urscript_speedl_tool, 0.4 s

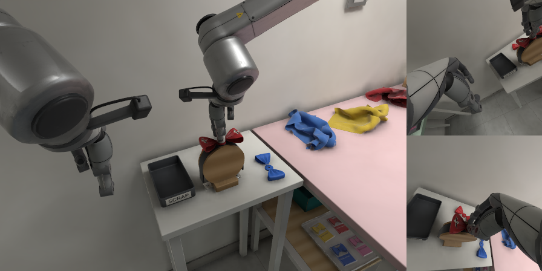R 16 351 525, 0 100 1, -5 -1 100, 6, tips 17 39 134, 26 58 135, 7 64 136, -11 47 60. L -182 282 307, 0 100 0, 41 0 -91, 19, tips 16 -26 123, 17 -76 123, 7 -47 80, -11 -43 72. Base. Camera 520, -4 56 83, 100 7 0

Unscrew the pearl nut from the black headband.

speedl(in_tool([-0.002, -0.002, 0.000, 0.01, 0.00, -1.51]), a=5) # right
rq_move(255) # right
set_thumb([0.000, -0.034, 0.014]) # right
set_index([0.005, 0.014, 0.006]) # right
set_middle([0.001, 0.024, 0.012]) # right
set_ring([0.000, 0.000, 0.000]) # right
speedl(in_tool([0.001, 0.000, 0.000, 0.00, 0.00, 0.00]), a=5) # left
rq_move(208) # left
set_thumb([0.000, 0.000, 0.000]) # left
set_index([0.000, 0.000, 0.000]) # left
set_middle([0.000, 0.000, 0.000]) # left
set_ring([0.000, 0.000, 0.000]) # left
set_base([0.000, 0.000, 0.000])
